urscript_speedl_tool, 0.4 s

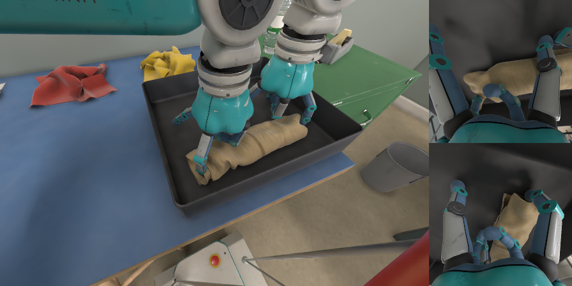R 116 232 247, 0 100 0, -17 0 -99, 46, tips 0 -76 122, 58 0 123, 0 -17 79, -49 0 123. L 11 236 178, 0 100 0, 51 0 86, 121, tips 0 79 121, 98 0 106, 0 -55 123, 17 0 79. Base. Head -26 52. Camera 254, 0 78 62, 100 0 0

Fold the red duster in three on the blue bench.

speedl(in_tool([0.027, -0.019, -0.007, 0.00, 0.00, 0.00]), a=5) # right
rq_move(163) # right
set_thumb([0.000, 0.000, 0.000]) # right
set_index([0.000, 0.000, 0.000]) # right
set_middle([0.000, 0.000, 0.000]) # right
set_ring([0.000, 0.000, 0.000]) # right
speedl(in_tool([0.022, -0.033, -0.004, 0.00, 0.00, 0.00]), a=5) # left
rq_move(11) # left
set_thumb([0.000, 0.000, 0.000]) # left
set_index([0.000, 0.000, 0.000]) # left
set_middle([0.000, 0.000, 0.000]) # left
set_ring([0.000, 0.000, 0.000]) # left
set_base([0.000, 0.000, 0.000])
set_head([0.00, 0.00])
